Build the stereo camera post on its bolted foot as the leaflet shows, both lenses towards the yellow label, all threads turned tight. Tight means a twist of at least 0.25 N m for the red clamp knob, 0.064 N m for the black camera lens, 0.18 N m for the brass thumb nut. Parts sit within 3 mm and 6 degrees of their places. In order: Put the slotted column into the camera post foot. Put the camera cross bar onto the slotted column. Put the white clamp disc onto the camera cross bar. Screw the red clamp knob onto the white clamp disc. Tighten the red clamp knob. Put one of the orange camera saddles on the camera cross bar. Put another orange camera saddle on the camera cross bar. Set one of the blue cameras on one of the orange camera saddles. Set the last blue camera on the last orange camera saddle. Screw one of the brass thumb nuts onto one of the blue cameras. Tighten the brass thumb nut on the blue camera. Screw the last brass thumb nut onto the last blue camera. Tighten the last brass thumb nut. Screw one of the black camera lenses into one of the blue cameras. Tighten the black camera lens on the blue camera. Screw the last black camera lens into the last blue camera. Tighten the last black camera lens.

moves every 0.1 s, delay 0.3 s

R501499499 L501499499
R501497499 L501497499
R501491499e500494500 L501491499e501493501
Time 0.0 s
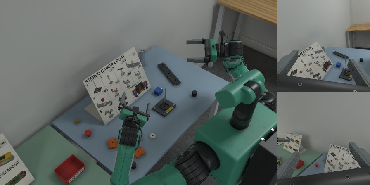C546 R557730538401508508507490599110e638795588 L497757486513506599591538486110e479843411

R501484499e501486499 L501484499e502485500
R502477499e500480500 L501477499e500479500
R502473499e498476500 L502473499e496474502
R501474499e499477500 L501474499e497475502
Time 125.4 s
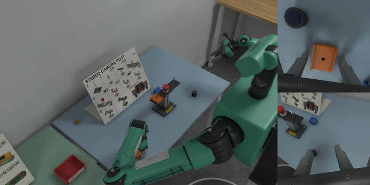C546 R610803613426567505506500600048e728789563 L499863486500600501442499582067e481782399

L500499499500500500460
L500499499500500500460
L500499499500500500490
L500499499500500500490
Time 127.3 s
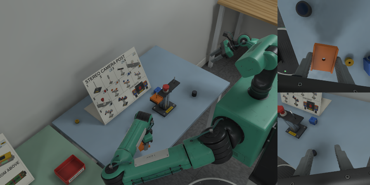C546 R610803612426567505506500600048e728789563 L509845490500600501457499590048e478777405

L529473533500515500500e500493550
L528476534500515500500e502491551
L528477536500515499500
L527479538500515499500
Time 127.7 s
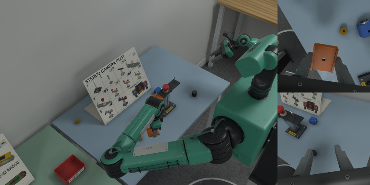C546 R610803613426567505506500600048e728789563 L522832503500600501479499598048e477774424

L525480540500515500500
L525482540501515500500
L524483541501515500500
L523485542501515500500
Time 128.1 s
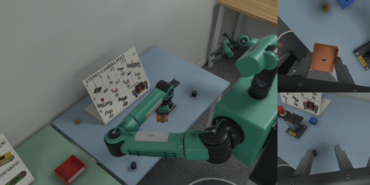C546 R610804613426567505506500600048e728789563 L534822520500600500503500600048e481771447

L522486543501515500500
L521488544501515500500
L520489545501515500500
L519491545501515500500
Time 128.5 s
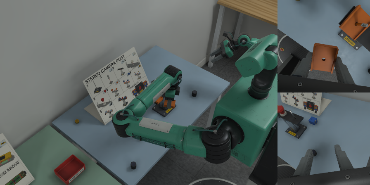C546 R610804613426567505506500600048e728789563 L545815539500600500526500597048e490767467

L518492545501514500500
L516493544501514500500
L513495541501513500500
L510497536501511500500
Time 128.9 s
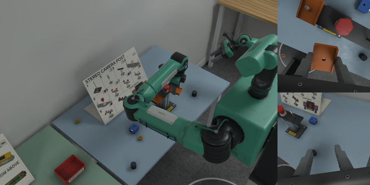C546 R610804613426567505506500600048e728789563 L554811559501600500547500588048e503762485

L507498525501508500500
L503499513501505500500
L500499505
hold
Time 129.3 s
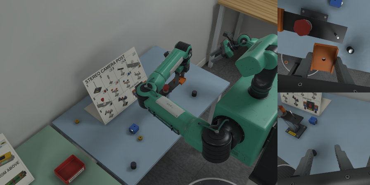C546 R610804613426567505506500600048e728789563 L559810577501600499563500578048e515759496

hold
hold
L497500501
L492500505
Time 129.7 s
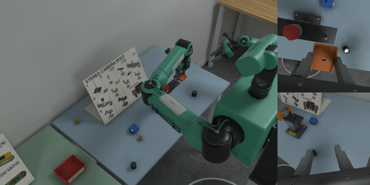C546 R610803613426567505506500600048e728789563 L560810579501600500565499576048e516759497

L488500508
L486501510
L488503508501500501500
L492504505
